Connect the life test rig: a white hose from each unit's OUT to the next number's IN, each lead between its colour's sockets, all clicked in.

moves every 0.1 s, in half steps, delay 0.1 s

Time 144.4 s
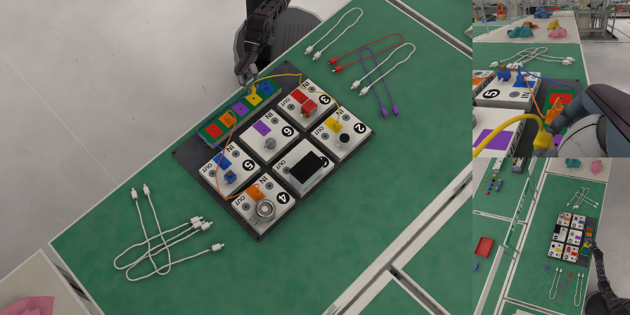C564 R495846485532574441412500452004t513528604i513552605m505538552r491536547l482535543e529829583

R502536511501504494500
R502514506
hold
R503498501501500502500
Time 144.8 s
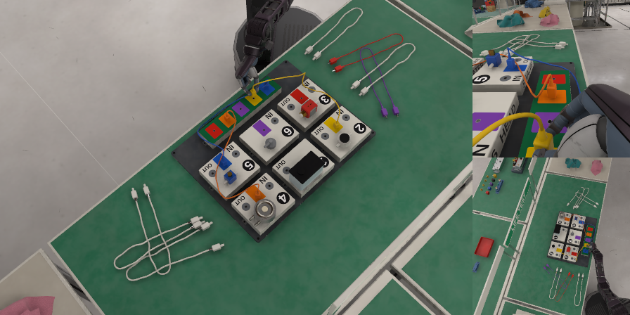C564 R495851486533573440411502454004t513528604i513552605m505538552r491536547l482535543e530830584

R503496501
hold
hold
R501502502497500499500
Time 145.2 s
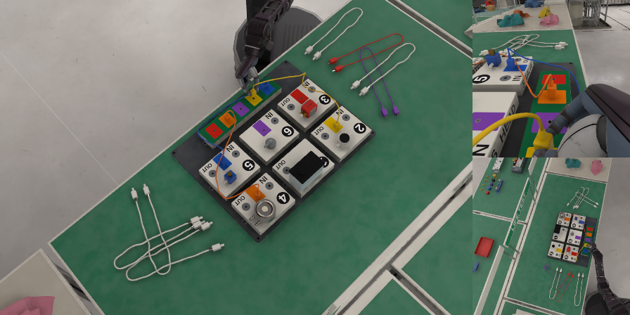C564 R495851486533574441411502454004t513528604i513552605m505538552r491536547l482535543e530830584

R503508501494500499500
R504512502
R504512502
R502512503
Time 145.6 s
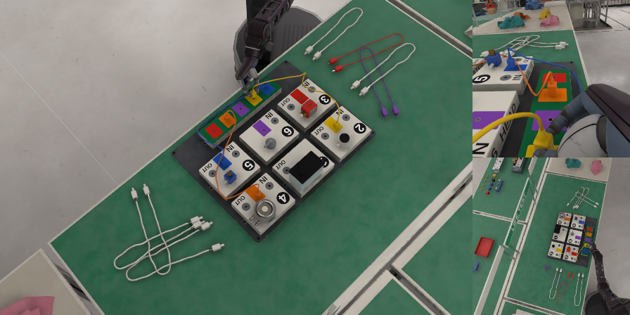C564 R495853486533572439411502454004t513528604i513552605m505538552r491536547l482535543e531831584

R501508502
R501506502
R503508501
hold
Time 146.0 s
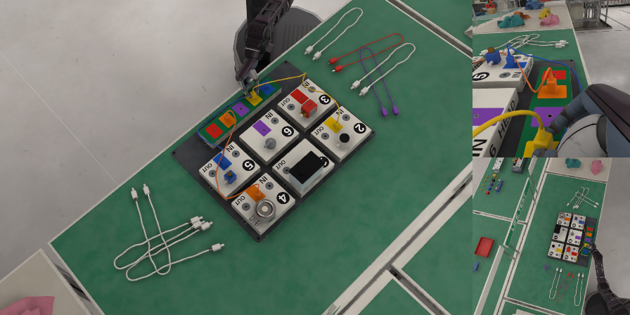C564 R495855486533572439411501454004t514528604i513551605m505538552r491536547l482535543e531831585

hold
hold
R504504502t500517494i502483494
Rt500518493i503482493
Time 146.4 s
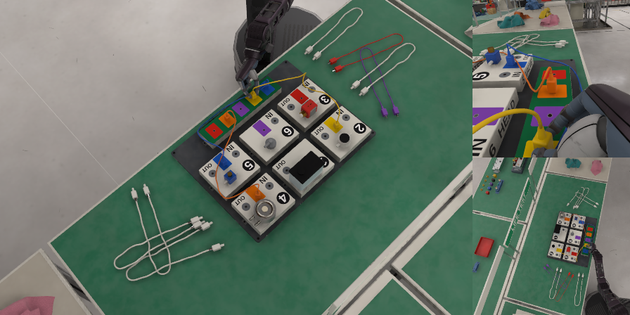C564 R495855486533572439411501454004t514528604i513551605m505538552r491536547l482535543e531831585

R504508502
R504512502
R505514504
R504516502
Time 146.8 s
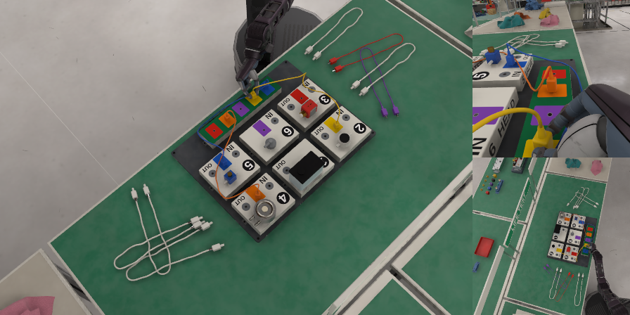C564 R495855486533572438411501454003t514529604i514552605m505538552r491536547l482535543e531831585

R504518502
R504518502
R504518502
hold
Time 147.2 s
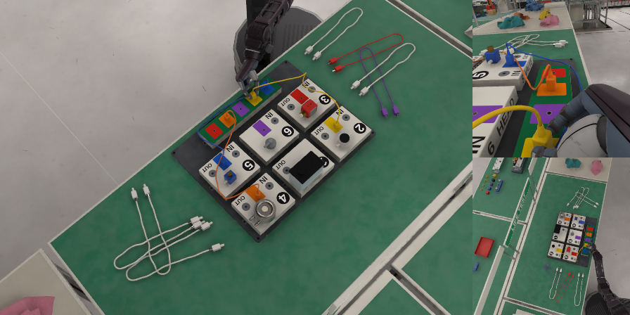C564 R495856486533571438411501454003t516529604i514552605m505538552r491536547l482535543e531831585

hold
R504506502
R502498503t498511496i501487495m500499502r500500501l500500501
R502498503t497502499i500496498m500500505r500499503l500499502
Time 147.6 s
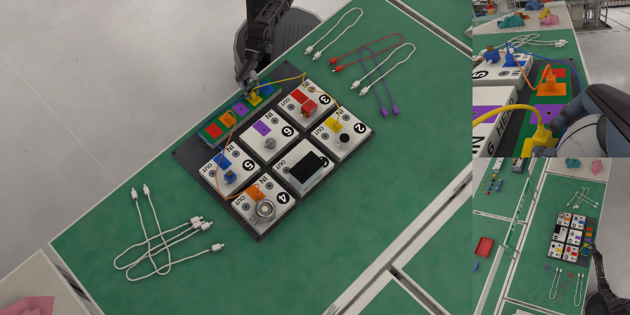C564 R495856486533572438411501454003t516529604i514552605m505538552r491536547l482535543e531831585

R502496503t497495501i499503500m500497507r500498507l501498506
R501480502t497494500i499504500m500499507r500499505l501499504
R501464497t498494500
R501468497t499497500m500501503r500500502l500500501
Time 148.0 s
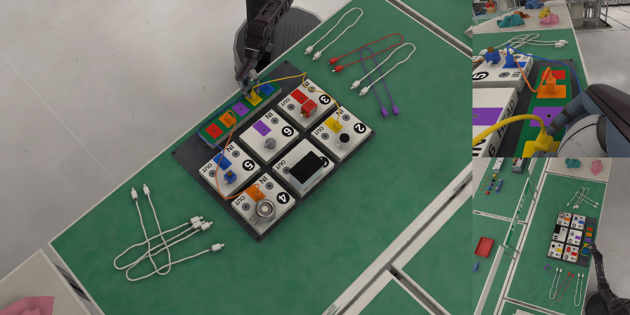C564 R495852486533572439411502454010t512523604i513556605m506536560r491534553l482533548e530831584

Rl500500501
Rt500501500r500500502
Rl500500501
R502498503t500506500i500495500r500500501l500499502
R506498506t500505500
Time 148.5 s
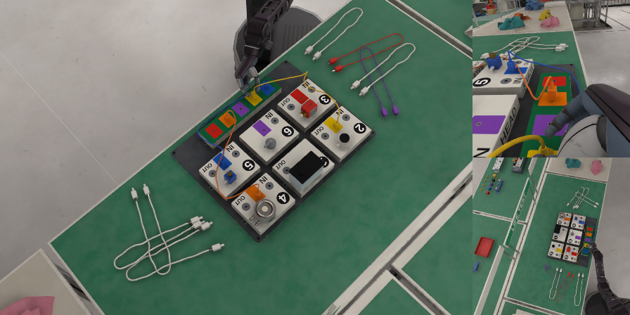C564 R494851486533572439411502454010t512524604i512556605m506537562r491534555l482533549e530830584

R508498509
Rt500505500i500495500
Rt501505499i501494499l501500500
Rt503521492i504479491m500500498r500500499l501501498
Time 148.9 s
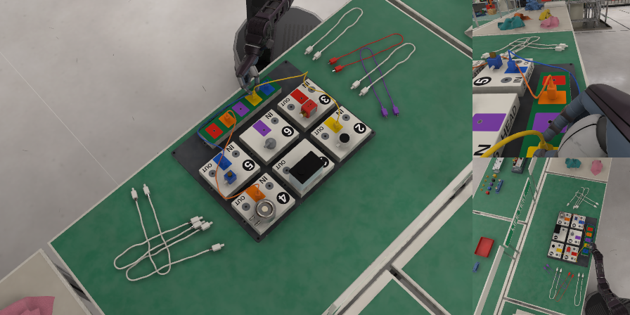C564 R495851487533572439411502454000t513530604i513549605m506537562r491534555l482532550e531831585

Rt501508497i502491497m499500500r501500500l501500499
R500498500t502519492i504481491m500500498r500500498l500500498
R500500500t504530484i507470482m500500497r500500498l500500498
R501504502t504532481i507468479
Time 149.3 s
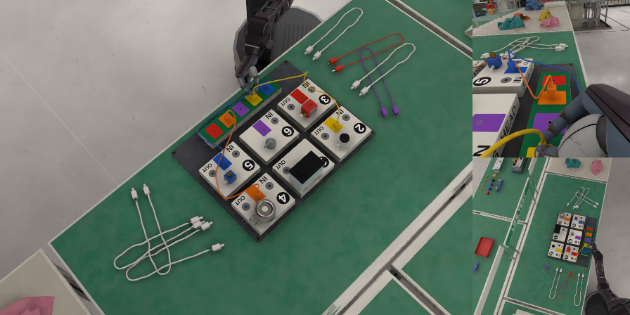C564 R495851486533572439411501454000t513533603i513548605m505537560r492534553l482533548e531831585

R502508503t504530482i507468480m500500497r500500498l501501498
R504512502t503527485i506470483m500500497r500500498l501501498
R503514501t502524488i505473485r500500498
R503516501t501519491i504476488m500500497r500500498l500500498
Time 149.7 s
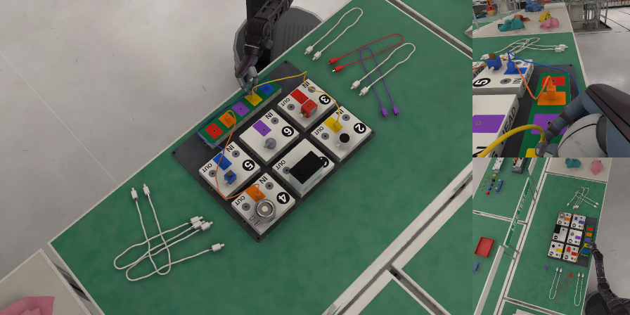C564 R495851486533572438411501454000t514534603i514548605m505537556r492534551l483534546e531831585

R504518502t501515494i503480492r500500498l500500498
Rt500512496i502484494m500500498r500500498
Rt499510497i502487495m500501498r500501498l500501498
R506516501t499507498i502490497
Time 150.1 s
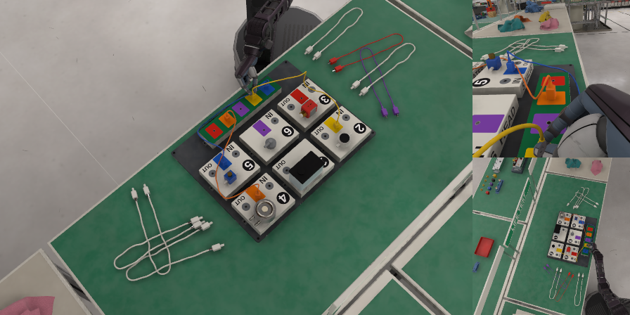C564 R494851486533571438411500454000t515533604i514547605m505537554r492534549l482534544e530831585

Rt498505498i501493497
Rt498504499i500495498m500500501r500501500
Rt497503499i499496498m500499502r500501501l500500501
Rt498504499i500495499m500499503r500500502l500499502
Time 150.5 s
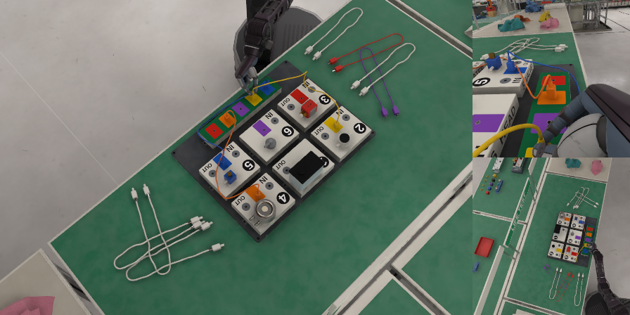C564 R495852486533571438411501454000t515532604i514547605m505537554r492535549l482535543e530831585

R506516501t498509497i501491497
R506518501t499514495i502486495m500501500r499500500
R507520503t499512495i502488495m500501498r499501498l500501499
R505524504t498509496i501490496
R505526504t498507498i500492497m500500498
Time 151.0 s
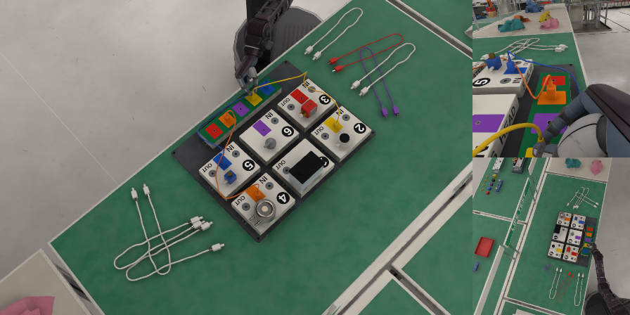C564 R495852486532571438411500454000t516533604i515547605m505538554r491536549l482534544e530831585

R506526501i500490497
Rt498513495i501485494
Rt499517493i502482492
Rt499514495i502487495r500500499l500500499
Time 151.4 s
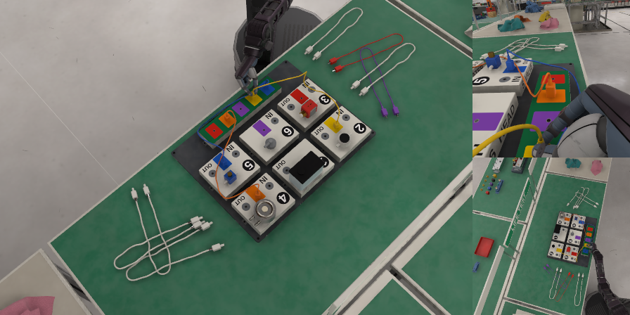C564 R494853486532571438411500454000t515532604i514546605m505538553r491536548l482535544e530831585

Rt499510497i502490497
Rt497507497i499493497
R506518501t498505498i500495498
R504508499t500502499i500498499
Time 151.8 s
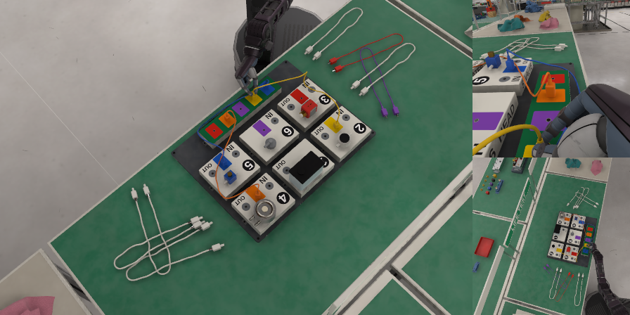C564 R494853486532571438411500454000t516531604i515546605m505538553r491536547l481535543e530831585

R506500498t500499500i500501500
R504494499t500497500i500503500
R504488499t500496500i500505500
R501470504t499490500i499511500m500499504r500500501l500499503
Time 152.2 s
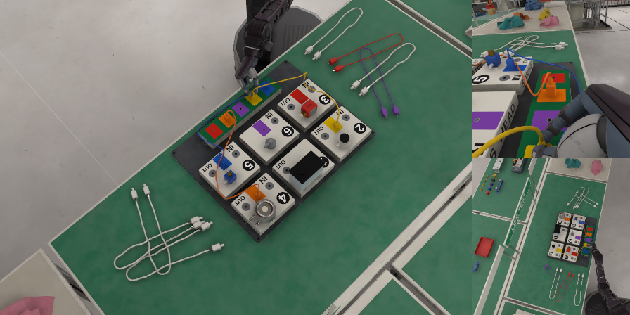C564 R495852486533572439411502454001t515529604i515549605m505538553r491536547l481535543e531831584

R501452509t498492500m500498506r500498505
R513444508502494506500i498506500m500499506r500499504l501499505
R531446503506486513500m500500505r500498504
R559460494512474521500t499499500m500501504r500499503
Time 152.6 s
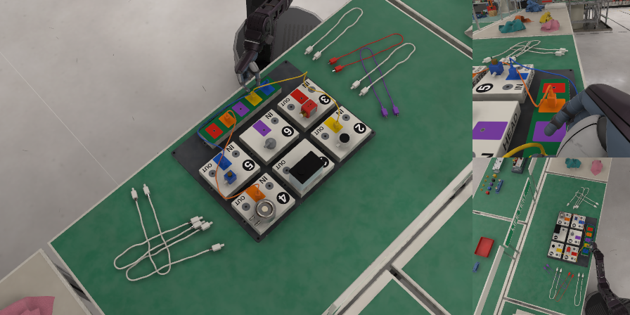C564 R496843487533574441413500451013t514521604i513558605m505536559r491534551l482534547e530830584

R583478487517466529500m500500502
R596490486518462534500m500500502r500500502l500500501
R599494486515460533500l500500501
R598496487513460534500r500500502l500500501
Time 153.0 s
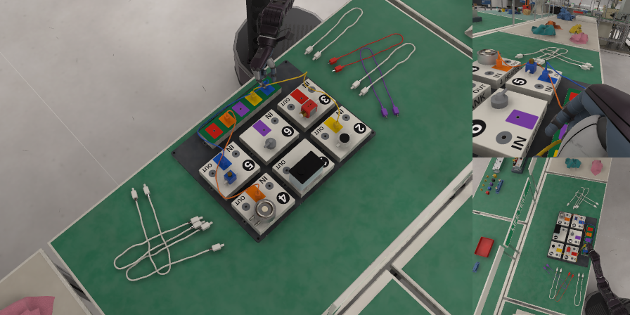C564 R513839485527586457428489431014t513520604i513558605m506536562r491533554l482533548e530829582

R594496492513460534500l500500501
R593498498512460535500
R592498501511460534500
R588498501509462535500
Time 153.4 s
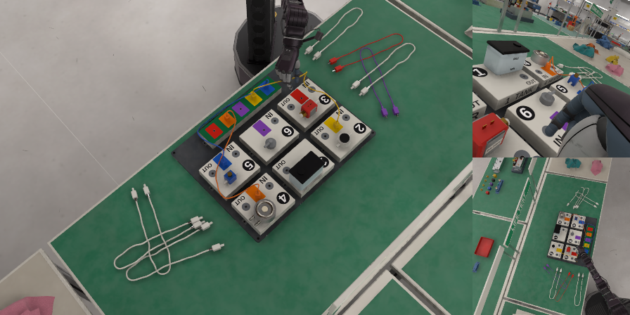C564 R530839484515594470452481414014t513520604i513558605m506536562r491533555l482533549e531828580

R587498504509462535500e497486481
R587500507506462534500l501499500
R585498508505462535500
R583498512506462537500
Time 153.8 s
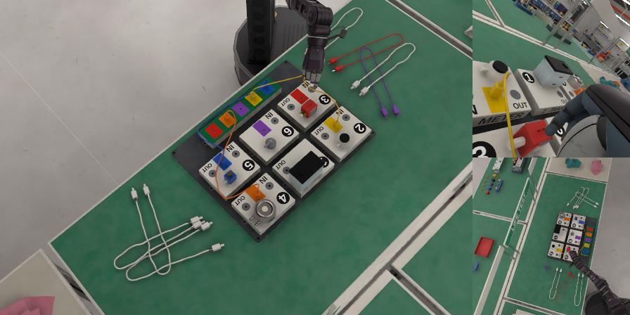C564 R548839485497597478483478404014t513520604i513558605m506536562r491533556l482533550e531826577

R582498515506462537500
R581500516503464537500
R579500517500464536500
R576500519500464536500
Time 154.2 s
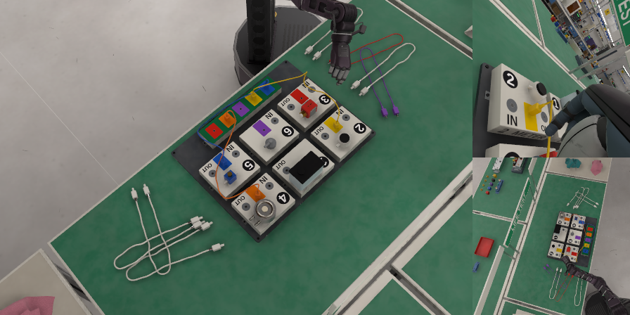C564 R565839488475594477517480403014t513520604i513558605m506536562r491533556l482533550e534823572

R577504521500462539500
R575514522497464538500
R573526523497464538500
R570552525496464537500
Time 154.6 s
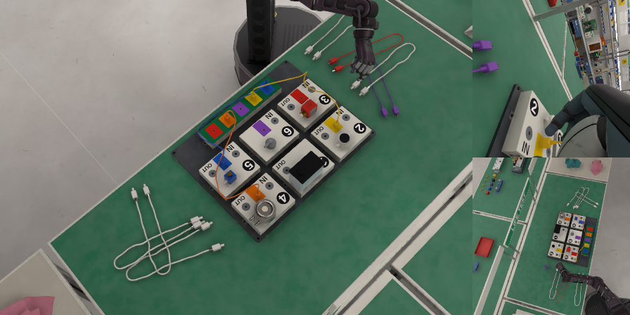C564 R583841492455582464549489414014t513520604i513558605m506536562r491533556l482533550e539819568

R566576526495466535500
R545584520497478524500
R524574510498488511500e520510508
R508544504499496503500
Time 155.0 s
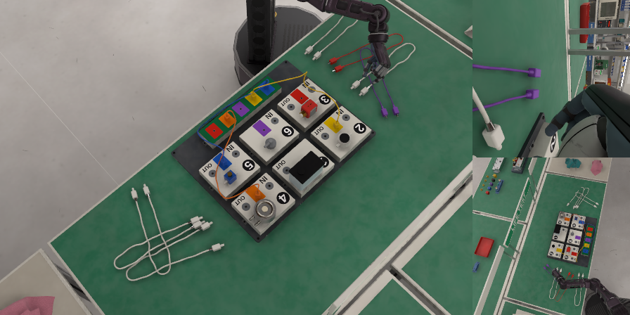C564 R593854496447570453566499425014t513520604i513558605m506536562r491533556l482533550e544821569

R499516503
hold
hold
hold
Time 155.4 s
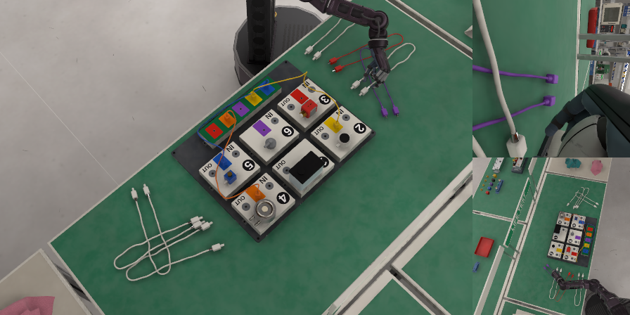C564 R594860496447569451567500426014t513520604i513558605m506536562r491533556l482533550e545822570

hold
R498498501
hold
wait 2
R495516496
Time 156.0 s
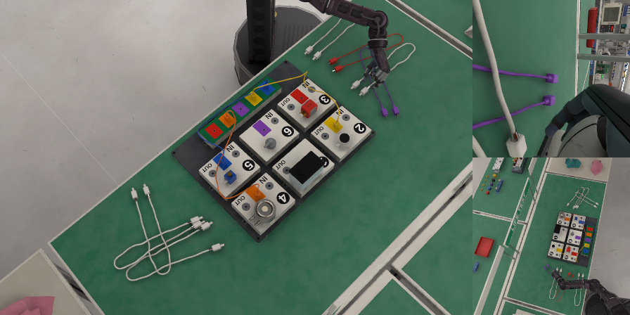C564 R594859496447569452567500426014t513520604i513558605m506536562r491533556l482533550e545822570

R491532490
R493536493
R499528498
R501516502
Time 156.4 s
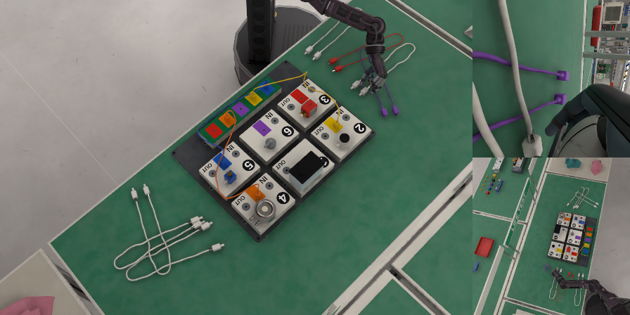C564 R593866494447569452567500426014t513520604i513558605m506536562r491533556l482533550e546823571

R499508503
hold
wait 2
Rt500504500i500496500
hold
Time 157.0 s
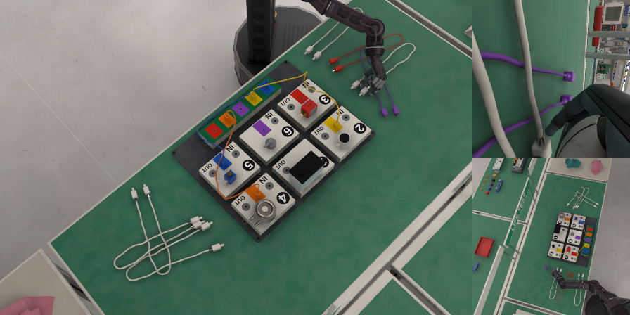C564 R593867494447569452567500426013t513521604i513558605m506536562r491533556l482533550e546823571

Rt500504500i500496500
Rt499504500i500495500
hold
Rt500503500i501495500
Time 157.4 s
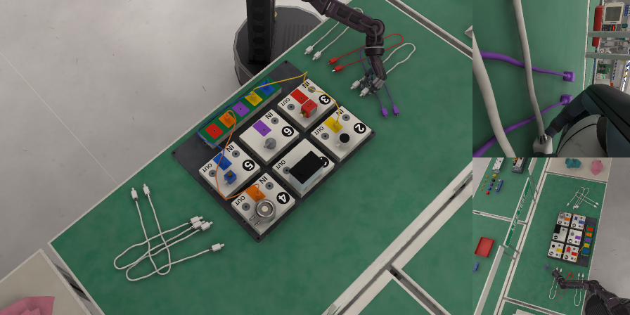C564 R593867495447569452567500426006t512525604i513552605m506536562r491533556l482533550e546823571

Rt501500500i500499500
Rt501505498i501494498m500500499r500501499
Rt501510497i501490496m500500497r500500498l500500498
Rt501513496i502488496r500500497
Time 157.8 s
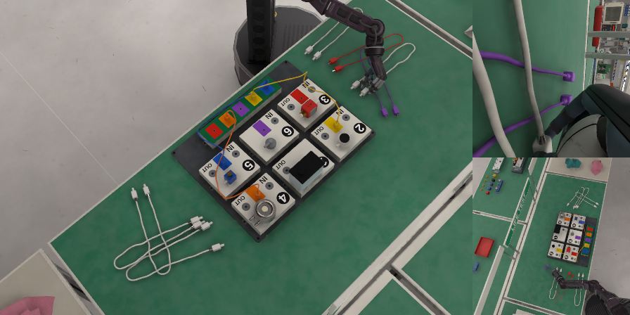C564 R593867494447569452567500426005t513526604i513551605m506536562r491534555l482533550e546823571

Rm500500497l501500498
Rm500500497r500500498l501500498
Rr500500498
Rm500500497r500500498l500500498
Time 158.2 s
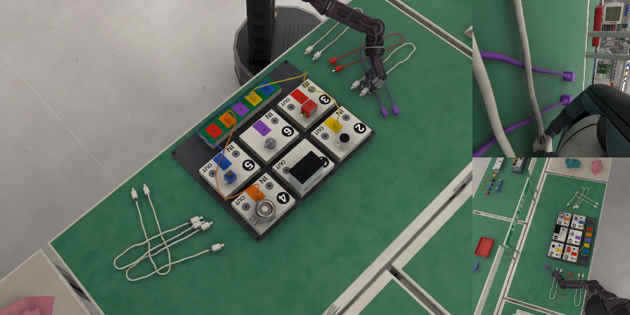C564 R593867495447569452567500426004t513527604i513550605m506537557r492533551l483533546e546823571

hold
R501480502m500500497r500500498l500500498
R501448502
R498414501
R498392501m500501498r500501498l500501499
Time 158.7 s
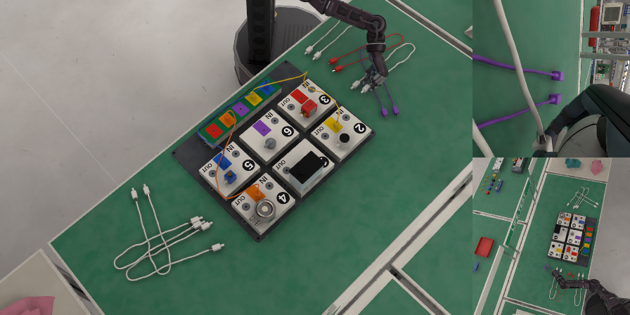C564 R593860494447569452567500426004t513527604i513550605m506537555r492533550l482533545e545822570

R499382503
R502384503e499474477
R501408502e519498497
R500454500e520510508
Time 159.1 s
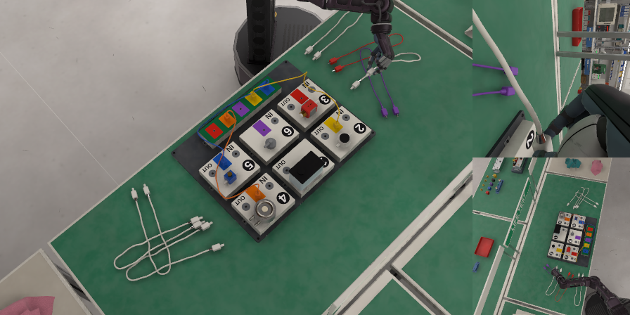C564 R593835495447570451568500426005t513527604i513550605m506538553r492534548l482534544e543817565

hold
hold
hold
hold
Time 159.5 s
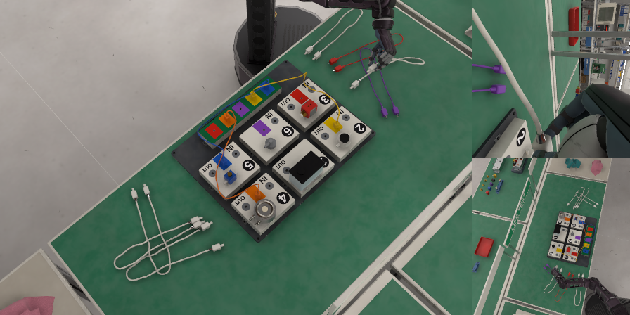C564 R593834494447569452567500426005t513527604i513550605m506538553r492534548l482534544e545818566

hold
B499497500
B497489500
B493478500
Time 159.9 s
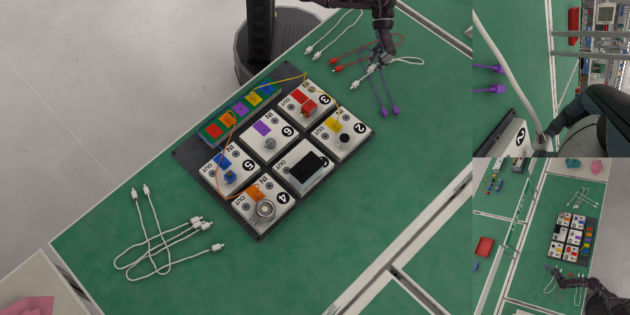C564 R592833493447569451567500426005t513527604i513550605m506538553r492534548l482534544e544818564

B489467500
B487458500
B485452499
B484449499
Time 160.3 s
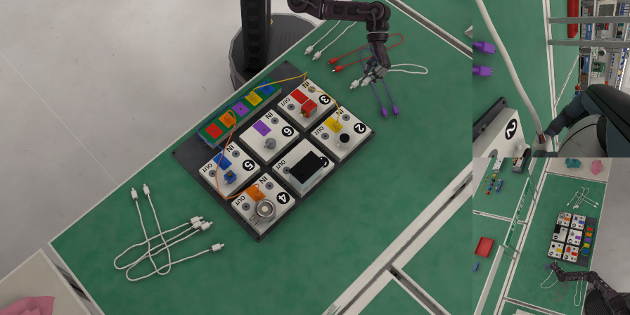C564 R584834477447569452567500426005t513527604i513550605m506538553r492534548l482534544e536818548

B484449500
B485452500
B486457500
B489466500
